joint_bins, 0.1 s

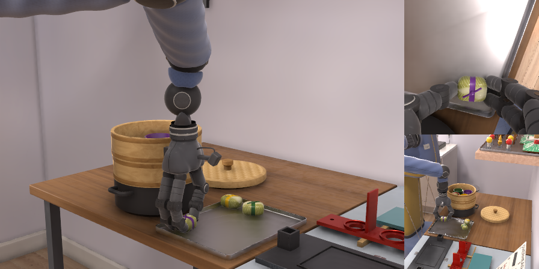R joints 109 71 -128 127 -70 -8 -58, 533 -453 32, 1 0 -100, -94 -35 -1, 40, tips 0 -32 176, 15 31 178, -15 30 178. Torso joints 668. Base. Camera -120 -1376 471, 59 78 -22, 80 -60 -1

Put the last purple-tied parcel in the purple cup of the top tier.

130 129 130 130 125 130 129 40 128 128 128 128 128 128 128 128 128 128 128 128 128
